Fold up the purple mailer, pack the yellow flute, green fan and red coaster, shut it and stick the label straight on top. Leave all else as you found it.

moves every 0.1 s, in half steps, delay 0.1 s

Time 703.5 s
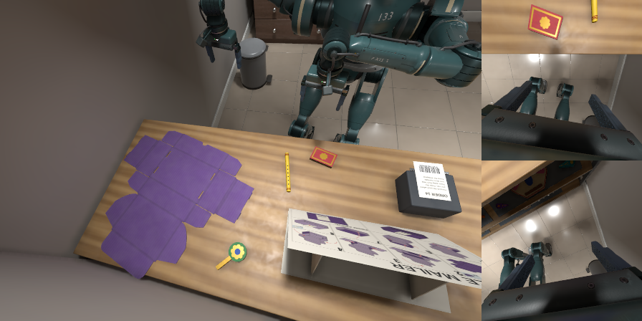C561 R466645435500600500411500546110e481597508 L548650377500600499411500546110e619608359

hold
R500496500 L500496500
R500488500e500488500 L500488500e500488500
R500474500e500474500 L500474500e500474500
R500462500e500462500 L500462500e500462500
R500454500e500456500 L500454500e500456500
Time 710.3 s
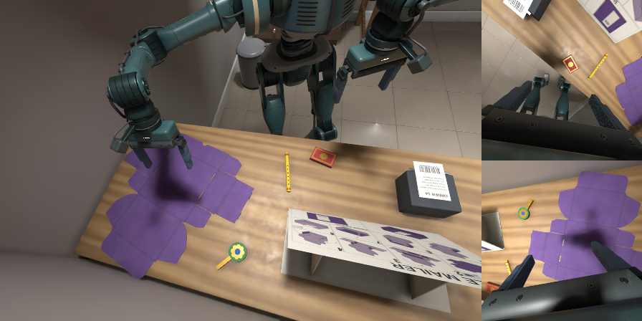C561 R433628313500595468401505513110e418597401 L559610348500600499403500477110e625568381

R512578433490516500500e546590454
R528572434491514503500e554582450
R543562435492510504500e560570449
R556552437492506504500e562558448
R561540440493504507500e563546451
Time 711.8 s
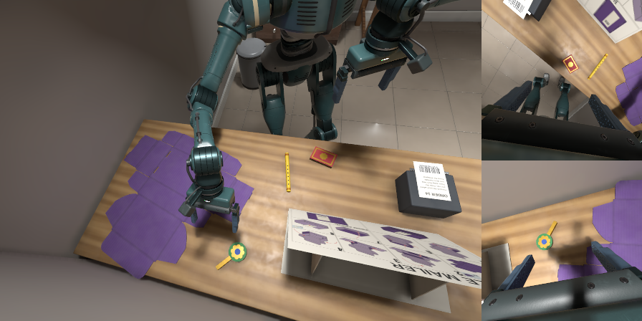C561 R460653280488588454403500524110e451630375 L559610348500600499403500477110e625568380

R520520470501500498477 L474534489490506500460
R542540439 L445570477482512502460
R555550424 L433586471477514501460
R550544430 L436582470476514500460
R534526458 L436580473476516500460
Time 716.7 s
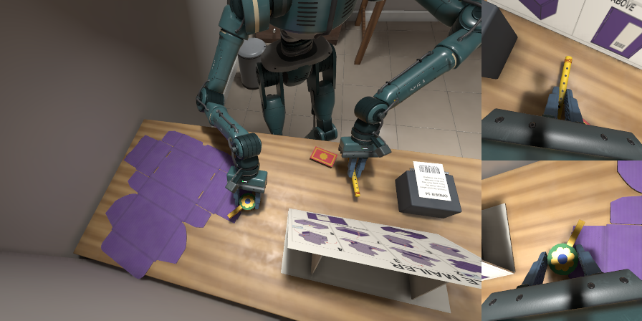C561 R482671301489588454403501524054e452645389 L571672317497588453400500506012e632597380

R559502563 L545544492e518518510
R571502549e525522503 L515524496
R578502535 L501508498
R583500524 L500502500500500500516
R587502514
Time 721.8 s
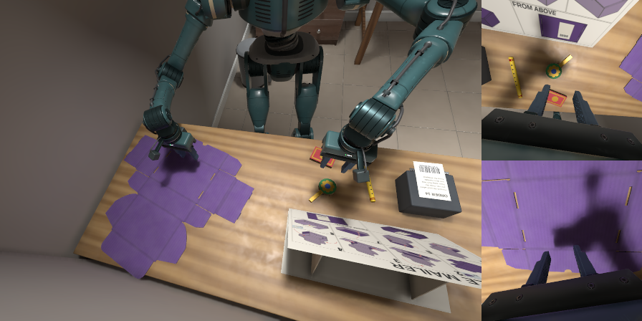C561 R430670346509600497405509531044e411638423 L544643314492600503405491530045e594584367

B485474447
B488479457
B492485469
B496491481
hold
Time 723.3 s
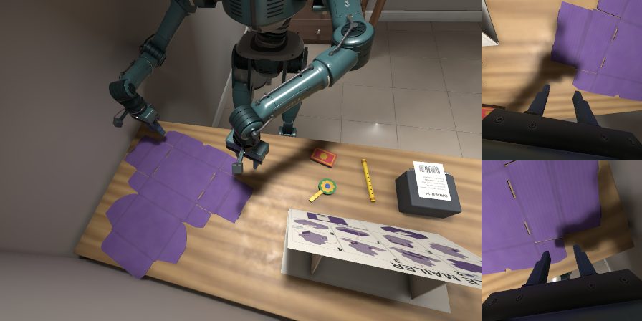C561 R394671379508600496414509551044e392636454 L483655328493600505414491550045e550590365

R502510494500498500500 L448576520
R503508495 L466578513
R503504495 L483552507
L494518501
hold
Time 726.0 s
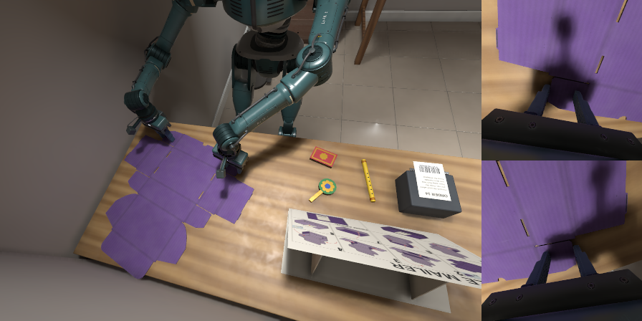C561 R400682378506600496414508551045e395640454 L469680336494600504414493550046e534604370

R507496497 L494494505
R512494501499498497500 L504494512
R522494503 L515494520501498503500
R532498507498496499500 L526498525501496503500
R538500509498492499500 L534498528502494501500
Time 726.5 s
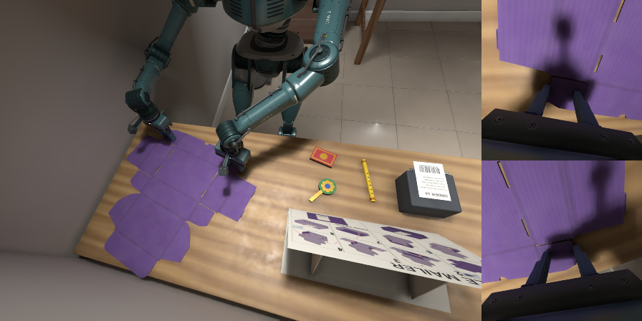C561 R402681378507600496414508550045e395640454 L471680339493600503414493550046e538603369

R539500510499492497500 L537498531503494502500
R539500510499494497500 L537496531503494502500
R539500510499494497500 L537498531502494501500e552482492
R539498510498492499500 L537498531502494501500
R540498508498492499500 L537498531502494501500
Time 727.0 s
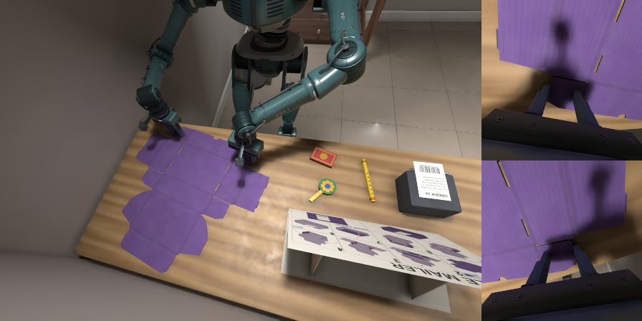C561 R411681382507600497411508545045e397643457 L482680346493600503411492545046e552600365

R540500508499494497500 L537498531502494501500
R541500511499494497500 L537498531502494501500
R541500511499494497500e499500504 L537498531501494503500
R542498510499494497500e492492502 L537496531501494503500
R540498508499492497500e496494499 L537496531502494501500
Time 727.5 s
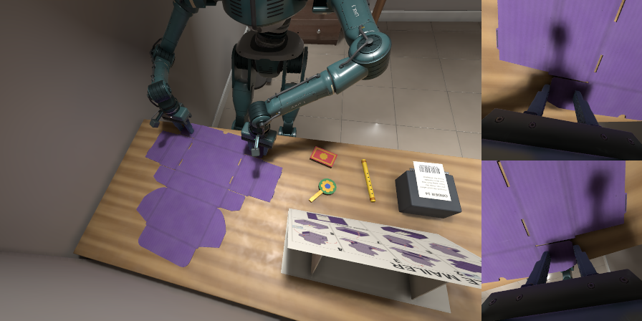C561 R420681385507600497409508540045e398644458 L494680353493600503408492539046e564598365

R540498508499492497500 L537498531502494501500
R540500508499494497500 L536498529502494501500
R542500510499494497500 L536498529502494501500
R540498508498494499500e499500497 L537498528501494503500
R538498509498494499500e491492496 L532498527501494503500
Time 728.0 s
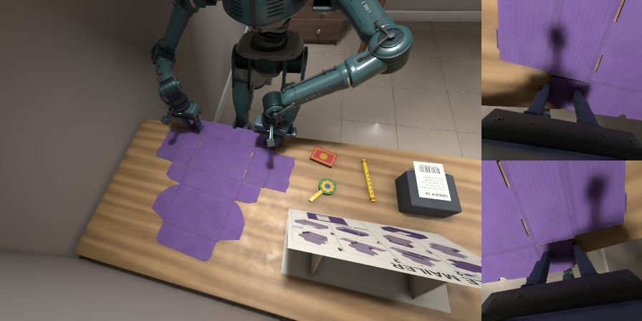C561 R429681388507600498406508534045e398644458 L504680361493600502406493534046e576596366

R533496508499494497500e493494495 L527496524
R524488504499496494500 L514486515502498504500
R516480499497498493500 L500478507503498507500
R511474495497500491500 L491472503504500508500
R512472496497500491500e489488495 L488470504503500509500
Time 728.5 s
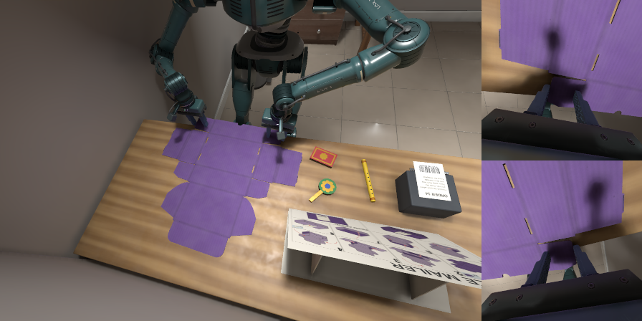C561 R435678389509600497406510532045e397643457 L510677365491600503405490531046e584595368

R516472494497500491500e486482493 L483470503503500509500
R516474494e490486490 L482474505
R513484495497498493500e495494494 L485484504501500506500
hold
hold
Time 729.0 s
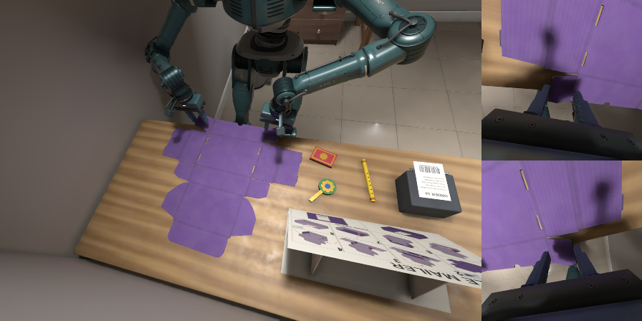C561 R436672389514599495406514531045e394640455 L508671365487599504406486531046e585593369

hold
R512492496498500496500 L488492504501502506500e498492499
R513488495497500493500e495490494 L487486505503502507500
R498500499e481480506 L501500498
R479520505e477482523 L520520492
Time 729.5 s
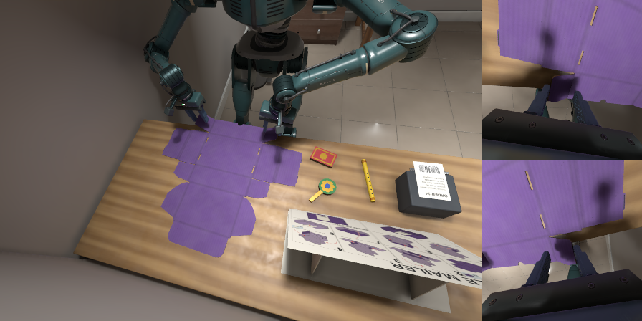C561 R437671388516599495406516531045e394639454 L507669366485599505406484531046e585591369

R474534509 L527534489
R480538508 L522538493
R491532503498500496500 L508532498501500506500
R500522500497500493500 L497522501502498508500
R507508497497500491500 L488506504503498509500
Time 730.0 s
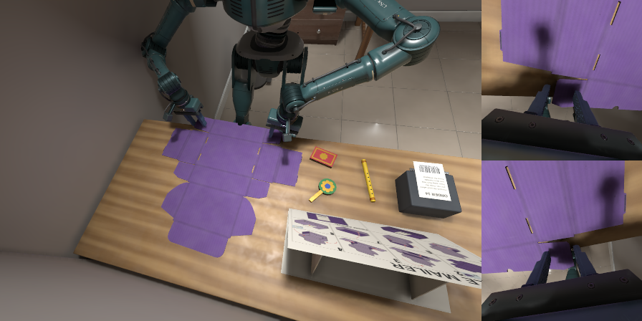C561 R433679390518598494407519531044e391637460 L512677364482598506407481531045e590595370

R512496496495500487500 L482494505504500512500
R512484496494500481500 L485482504506500516500
R508476498493500478500 L487472505507500522500
R507470500491502477500 L480466511506500523500
R494500505500500500500 L497498505498500499500 B500500500
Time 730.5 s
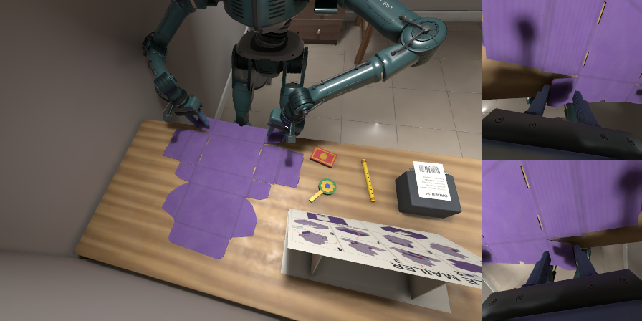C561 R438676387533594490411535529045e391637462 L509675364467594511411465529045e594597373

L501510503496500488500 B500500500
R488508506501500506500
hold
hold
R494502501
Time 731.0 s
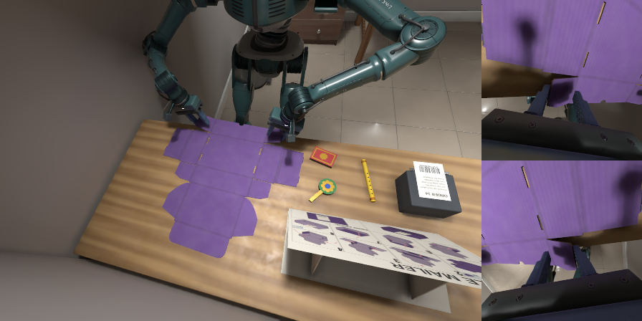C561 R438676388530595490410532529044e391637462 L509675364469595510410468529045e594597373

Re509512501 L494498501
Re518522503
hold
hold
hold
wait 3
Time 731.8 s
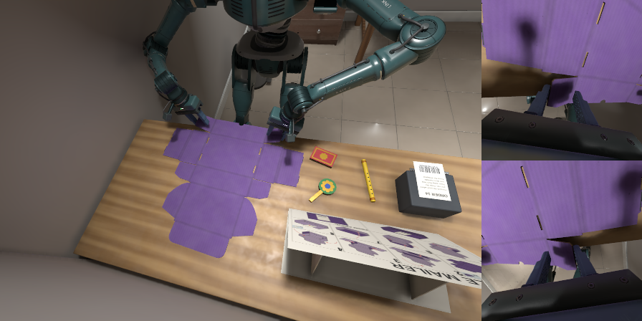C561 R437676388531595490410532529044e391638462 L509675365470595510410468529045e594597373

B500501499
R493502495500498500500 L494500501 B499503497
R489502495 L492500502500498500500 B499507494
R490500493500496500500 L492500504500496500500 B499510491
R491498492500496500500 L493500503500494500500 B498512489
R490500490500494500500 L492502504500494500500 B498514487
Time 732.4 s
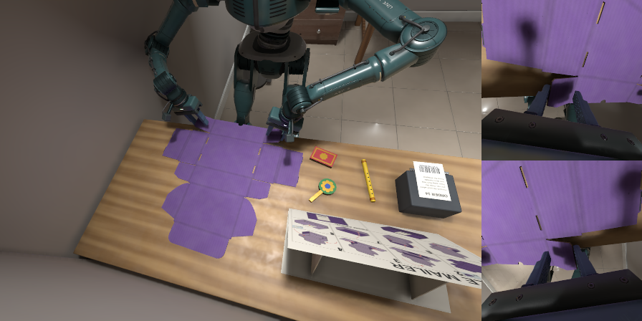C561 R437676388531595490410532529044e393638463 L509675364470595510410468529045e594597371

R486500493500494500500 L489500505500496500500 B498514487
R487500491500496500500 L491500503500496500500 B498514487
R487500491500496500500 L491500503500496500500 B498513488
R490500493500496500500 L492500504500496500500 B498511490
R493500495500496500500 L495500504500496500500 B499508492
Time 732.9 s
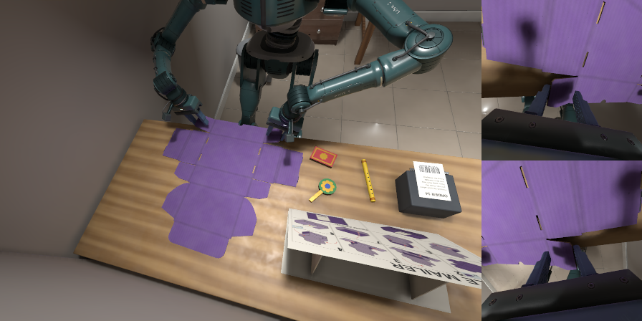C561 R437676388531595490410532529044e400637466 L509675365470595510410468530045e595598365

R495500497 L496500502 B499505495
hold
hold
hold
R507484497496500488500 L494484501504500512500
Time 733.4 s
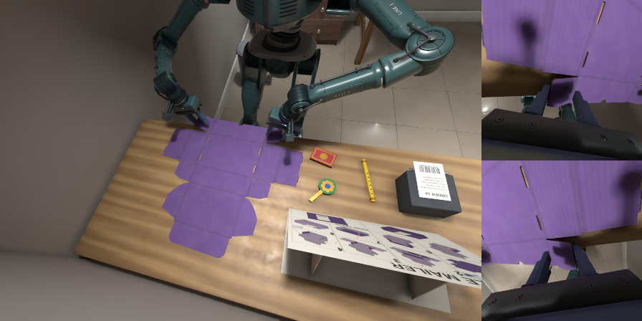C561 R437676388531595490410532529044e402636466 L509675365470595510410468530045e595598363

R518470495493502478500 L492468502507500525500
R523468494493502478500 L485464504509500523500
R527472492494500484500 L475472507506500516500
R531476490496500488500 L466478511504500512500
R538482487497500491500 L461480514503500509500
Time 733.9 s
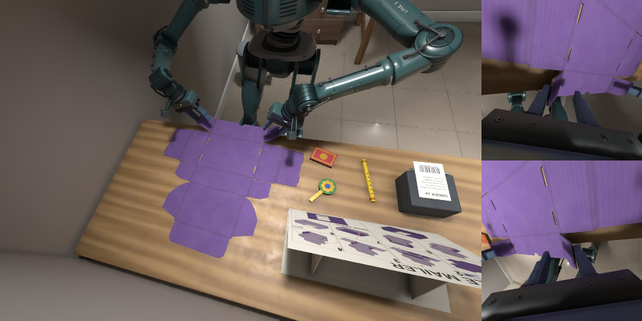C561 R442669387545588485416547527045e402637467 L504668366455588515416453528045e600598365

R542488485 L458486515
R546492483 L454492514
R547500484 L453500516e453498484
R545508485 L455508515
R538518487 L461516514
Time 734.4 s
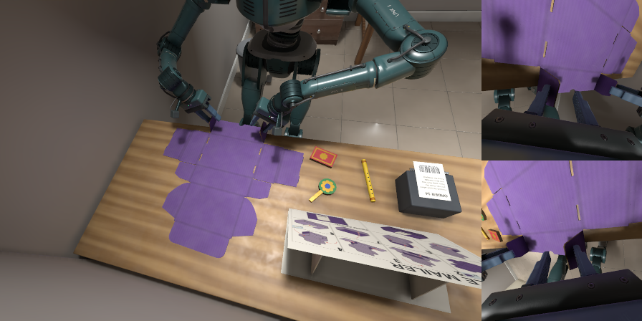C561 R454667383547587485417550527044e406640462 L493666370453587516418450527045e592599362

R532524488 L466524513
R528530490 L472530510
R523534491 L478534507
R515536496 L485536504
R508534498 L493532503
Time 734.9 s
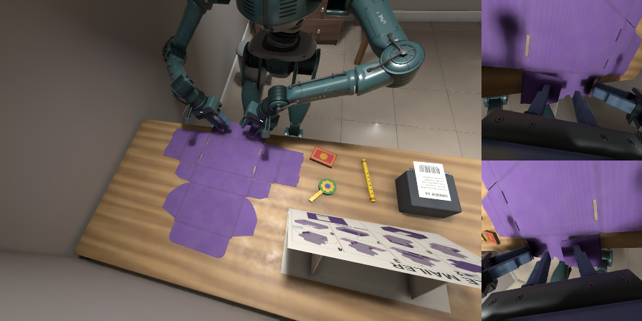C561 R462675380547587484417550527044e411644458 L485673373453587516418450527045e582603360

R503520499 L499520502
hold
L500510500
hold
R500508500 L501506498
R496486502 L508484496
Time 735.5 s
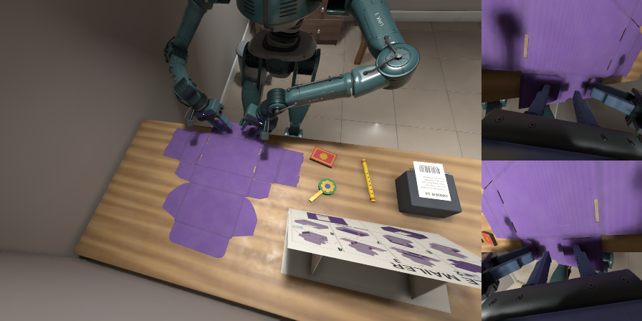C561 R462677380547587484417549527044e412645458 L484675373453587515418450527045e581605361

R485460504501502498500 L518458491
R466444511 L537442485e545462502
R447446517500500500500 L554446481e560460508
R436458522502498508500 L566462478497502491500
R428472520505500518500 L571474471494502481500
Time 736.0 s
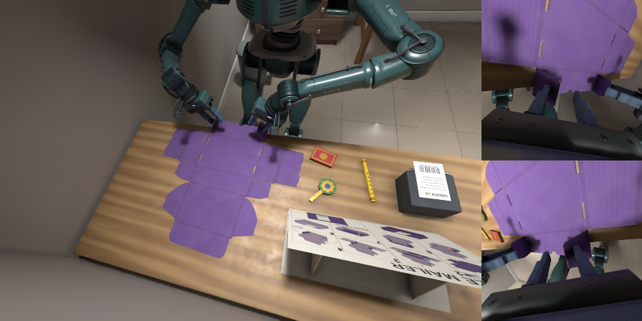C561 R454666383546587484417549528044e407641460 L493665369453587515417451527045e590599361

R414492501509500523500 L570492448491500477500
R400508482509500526500 L567510425491500474500
R396516472511500527500 L566518412492500473500
R394518471511500527500 L565518409492500473500e497484498
R397520470509500526500 L566520412491500474500e491486496
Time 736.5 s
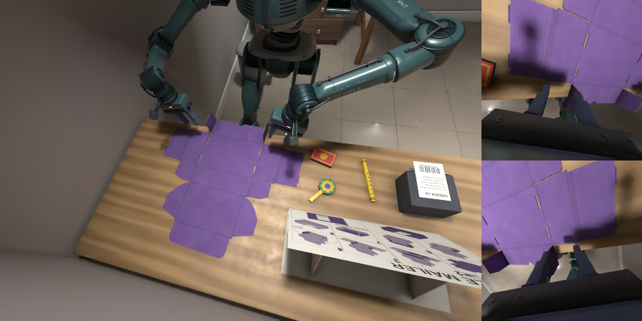C561 R428666380526596492409527531044e401632458 L512664352474596509409473530045e597593363

R400526472507500525500 L564528415490500476500
R413546471506500519500 L552546424492500480500
R431562474504500512500 L539562440495500487500
R463556484500500507500 L519554465497500493500
R493538493 L502538489
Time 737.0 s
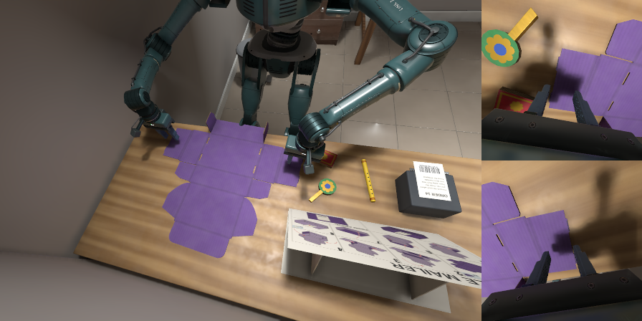C561 R405677373509600498406509532044e401628450 L526676333491600503406491531045e594594362

R506528499 L494526501
R506522499 L495520504
R508512496 L492510504
R513508495 L489506505
R516508494 L485506507
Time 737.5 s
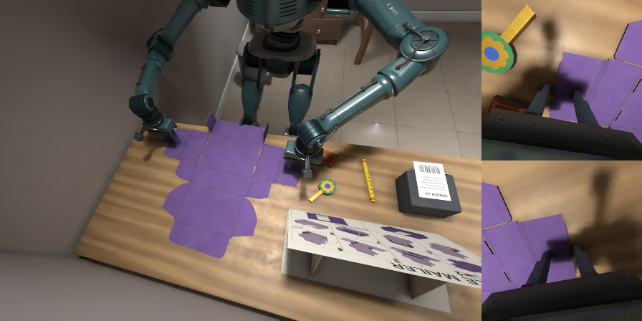C561 R405682373507600497405508532045e403630450 L525680332492600502405492531046e591597362

R519508494 L484506506
R516506494 L487506505
hold
L492506504
hold
L492504504
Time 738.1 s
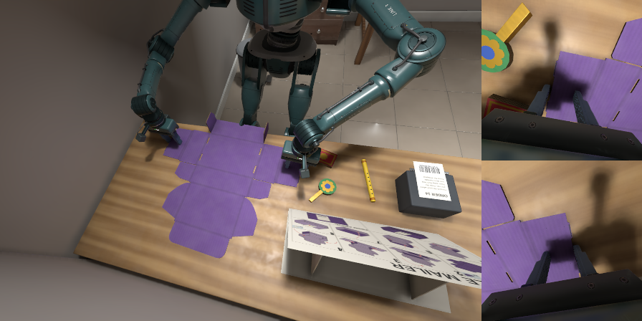C561 R407682372507600497405507532045e403631449 L524680333493600502405493531046e590597361

R509500497 L492498504
R509492497 L493492503
R508482496499500494500 L494482501502500504500e503488499
R508474496497500493500 L492474504503500507500e509486501
R511472495497500493500 L489472505e511488502
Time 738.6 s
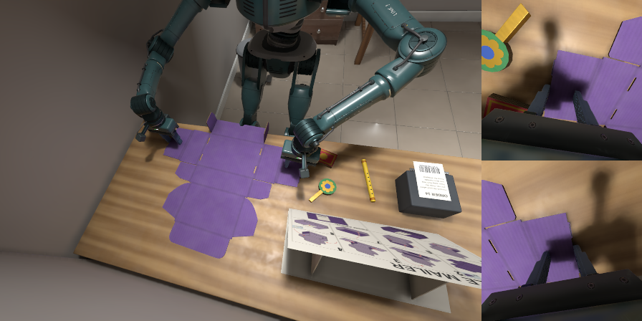C561 R408680372508600497405508532045e403630449 L524679333492600503405492531046e590596361

R515472496497500493500 L487470505503502507500e504488501
R518470495497500491500 L484468506503502509500
R522470493495498489500 L480468508502500511500
R526472491497498491500 L475470507503500509500
R528474490498500492500 L472472510503500509500
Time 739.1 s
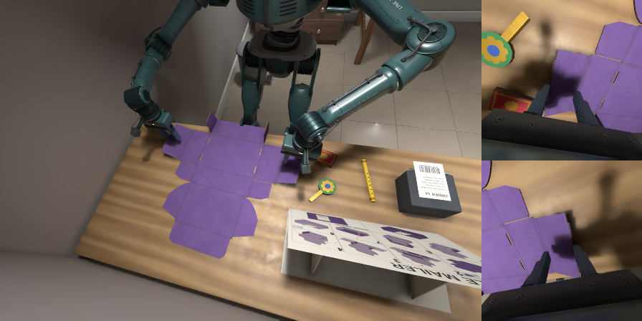C561 R409672371513599495406514532045e402628449 L522671334487599504406487531046e593593362

R528478490 L472476510
R520480492499500497500 L480482508
R519484494 L483486507
R515490496 L488490504
R500498500 L501496498
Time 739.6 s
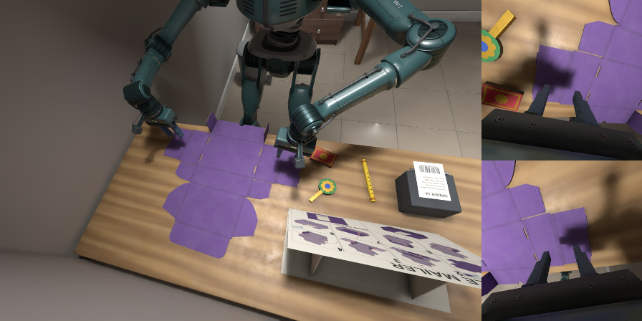C561 R415667369516599495407517531044e403627446 L516666336483598505407482531045e591592361

R484506506 L516504494
R469516510 L528516490
R465518505 L530520482
R470500462501500503500 L501502452499500494500
R485482417503500507500 L463482423497500491500e426494481
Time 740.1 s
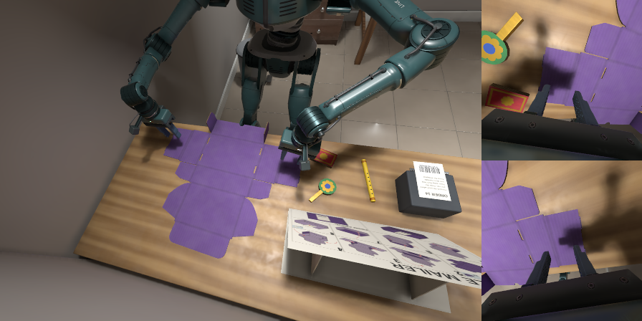C561 R411669370517598495407517531044e402627448 L520668334483598505407482531045e594593362

R509490392503500509500 L428486418497500491500e388498479
R529512394503500509500 L414510431497500491500e370516488
R540540411502500508500 L415542454e375532501
R537566436 L432568475498500496500e394544512
R524552465499500504500 L462552488
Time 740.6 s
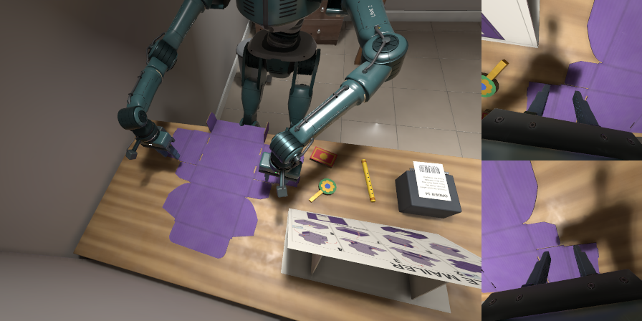C561 R414670346510599497406510532044e416620423 L503669316490599504406490531045e566596359

hold
R501500498 L498500499497500501500
hold
hold
hold
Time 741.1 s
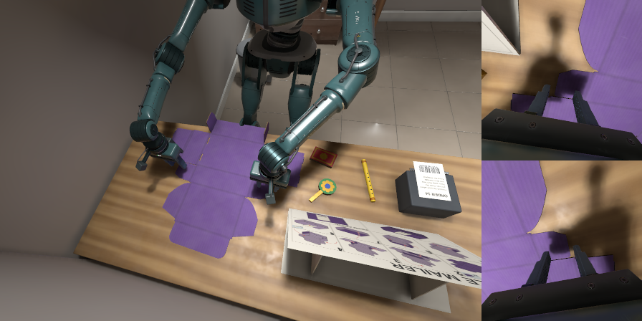C561 R416677342508600497405508531044e421620418 L498675314492600503406491532045e557600360

hold
R488492531 L529494518
R476486563 L557488534
R470482579 L571482544
R472484576 L569484545
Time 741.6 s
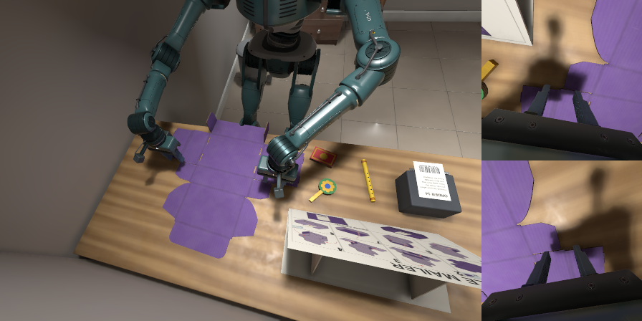C561 R413675350508600497405509531044e415623425 L506674319491600502406491532045e567598359

R471490574 L568488542
R471496574 L568496542e580482511
R474512569e465506568 L566514538e566490514
R476530559 L557532534
R487536533 L530536520
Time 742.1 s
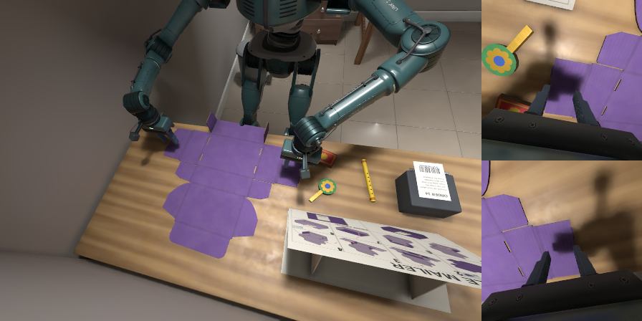C561 R406675370508600497406509532044e403628445 L524674330491600502406491532045e589593361

R499534509 L506534509
R504524498 L494524501
R507518497 L494518501
R508508498 L492508502
R511504498 L491504503
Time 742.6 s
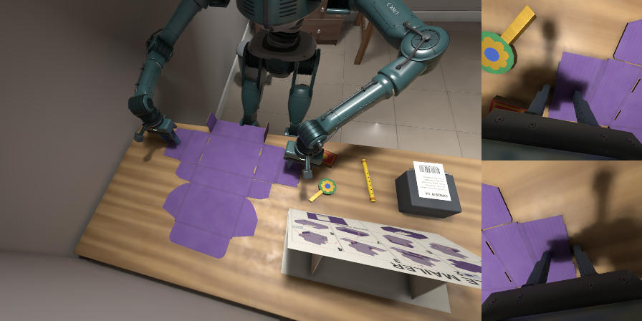C561 R406681372508600497405509531045e403630449 L526680332492600502405492532046e592596362

R513504495 L485504504
R516504494 L481504506
hold
hold
hold
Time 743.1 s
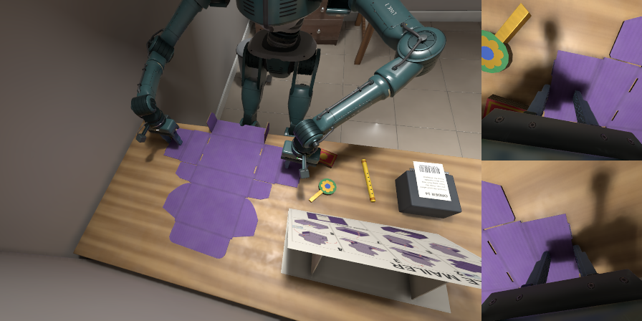C561 R408681372507600497405508532045e403630449 L524680333493600502405493531046e590597361

R507502497 L493502503
L492500504
R509500497
L489500505
R509500497
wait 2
R509496497 L491496503
R509492497 L491492503
R508484496 L491482503503500507500
R509478497497500493500 L489476505
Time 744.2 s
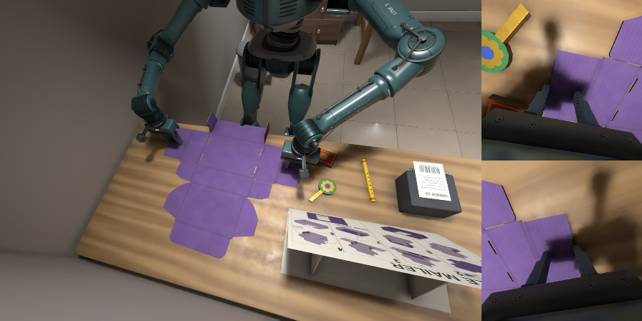C561 R408681372507600498405508532045e403630449 L524680333493600502405493531046e590596361

R512472496 L487472505503500507500
R513474495497498493500 L484472506503500507500
R513482495497498493500 L487482505503502507500
L491492503
hold
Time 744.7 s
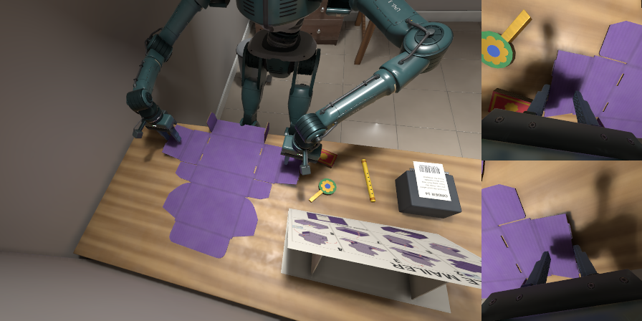C561 R409675372510599496406511531045e402629449 L523674333490599503406489531046e592594362

hold
R513488495497500493500 L485486504503500507500
R517476493497500491500 L481474506503500509500
R523472491497498491500 L475470507502500511500e503484499
R527476489497498491500 L474476509e498488499
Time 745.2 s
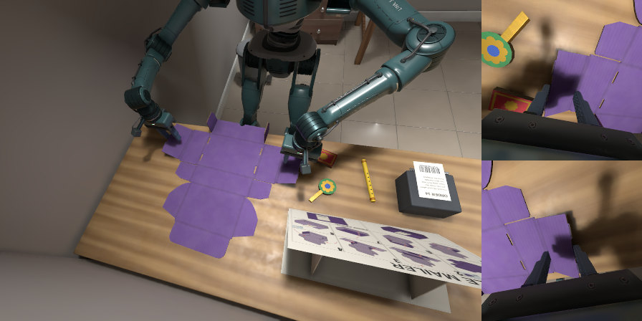C561 R410672371513599496406513532045e402628448 L522671333487599504406487531046e593594362

R530480489 L472478510503500507500e492492497
R530484489 L470482511
R527490489 L472490510
R520496492 L478496507
R507504497 L493504503
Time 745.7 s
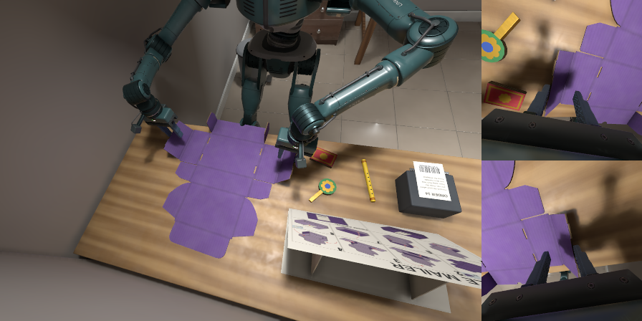C561 R415666369515599495406516531045e402628446 L517665335484599505406484531046e591591361

R492512502 L507510497
R475520507499500497500 L523518491
R467520502 L527520482
R473502462501500503500 L501502452499500497500
R485482417503500507500 L463482423497500493500
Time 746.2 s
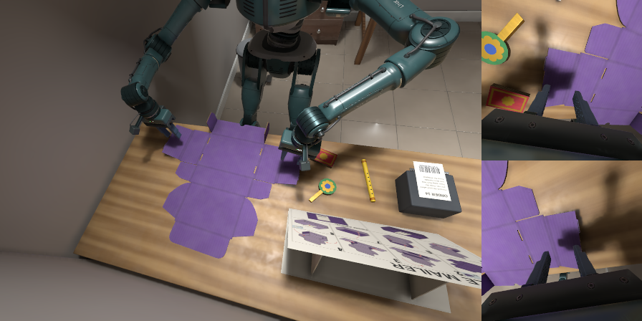C561 R411669370516599495407517531044e402628447 L520667333484598505407483531045e593592362

R506488392503500507500 L428488418497500491500
R528510393502500508500 L413510433497500491500e368514487
R539544412502500508500 L415542454496500492500e369528500
R537564436501500506500 L432566472
R523548467 L462550488
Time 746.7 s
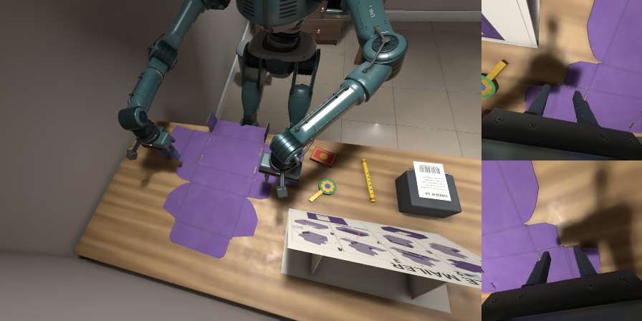C561 R414671346510599497406510531044e416620423 L503669316491599504406490531045e565596358

R508518488 L488520496
R501502498499500502500
hold
R501504498 L498504499
R504514498 L496514499
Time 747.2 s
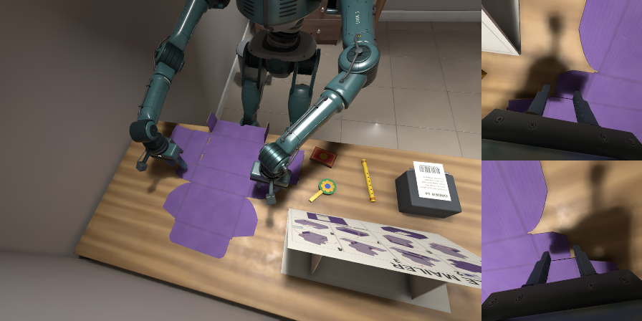C561 R417677342509600497405509531044e422619418 L499675314491600503405491531045e558600360

R508526496500502500500 L493526500
R507530497 L493528500
R507522497 L494522501
R508512498 L492510504
R512512496 L489510505501502498500
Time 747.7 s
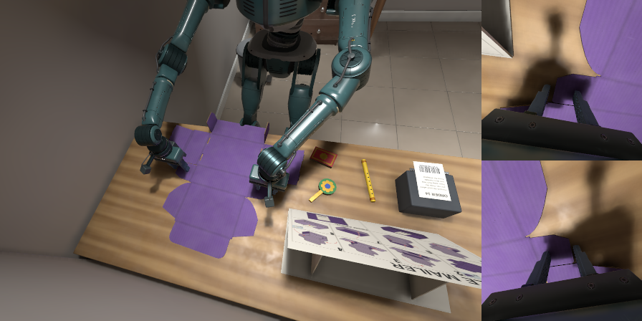C561 R418681341508600497406509532044e424620417 L497680314491600503405491531045e554604361

R516512494 L485510507
R519512494 L480508508
R521510495
R518510495
L492508504
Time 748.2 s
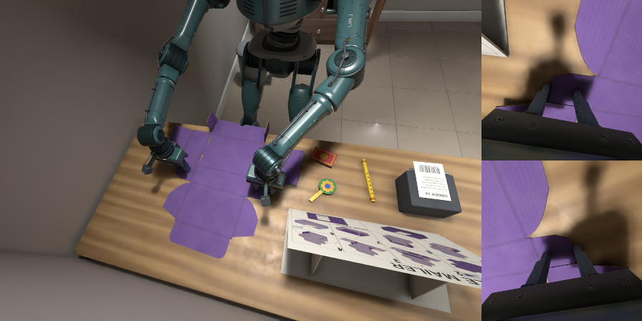C561 R419681341506600497406506533045e425620416 L496680314493600502405493532046e552604362

hold
hold
R512502496 L492500504
R512492496 L489494505
R515482496497498493500 L491484503503500507500
R515474496496498492500 L488474506502500508500
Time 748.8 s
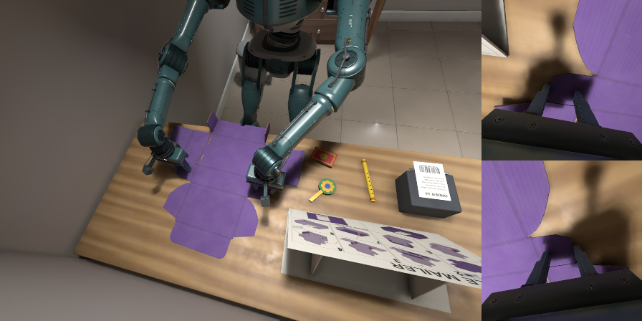C561 R419680340506600498406507532045e425621416 L496680314493600502405493532046e552604362

R516472494495498489500 L485470507503500509500
R517472493496500488500 L483472507505502511500
R520472492498500489500 L480472508505502511500
R522474493497498491500 L476474510503500509500
R523478491497498491500 L476478510502500508500
